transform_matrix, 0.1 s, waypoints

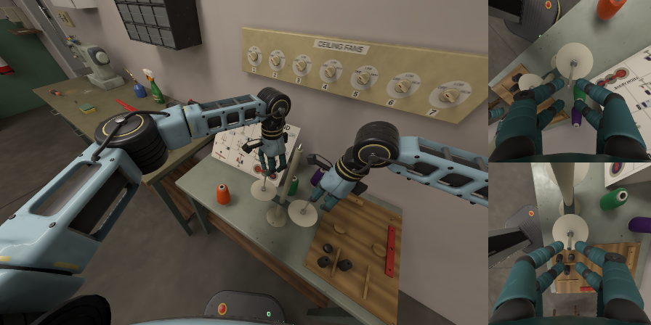R 394 -194 253, 5 11 -99, 83 -56 -2, 15, tips 19 -16 131, 19 15 131, -19 15 131, -19 -16 131. L 497 -58 258, -6 -11 -99, 90 42 -10, 15, tips 19 16 131, 19 -15 131, -19 -15 131, -19 15 131. Base. Camera 133 4 672, 68 6 -73, 8 -100 0
right matrix: 0.554 0.830 0.055 0.394 0.823 -0.557 0.114 -0.194 0.125 -0.018 -0.992 0.253; gripper: 0.015; thumb: 0.019 -0.016 0.131; index: 0.019 0.015 0.131; middle: -0.019 0.015 0.131; ring: -0.019 -0.016 0.131
left matrix: -0.428 0.902 -0.064 0.497 0.901 0.420 -0.106 -0.058 -0.068 -0.103 -0.992 0.258; gripper: 0.015; thumb: 0.019 0.016 0.131; index: 0.019 -0.015 0.131; middle: -0.019 -0.015 0.131; ring: -0.019 0.015 0.131
base: 0.000 0.000 0.000

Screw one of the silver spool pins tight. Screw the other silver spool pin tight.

right matrix: -0.394 0.918 0.049 0.413 0.915 0.387 0.111 -0.197 0.083 0.089 -0.993 0.255; ring: -0.019 -0.015 0.131
left matrix: -0.989 0.134 -0.063 0.508 0.140 0.985 -0.103 -0.043 0.048 -0.111 -0.993 0.256; index: 0.019 -0.016 0.131; ring: -0.019 0.014 0.131
base: 0.000 0.000 -0.001
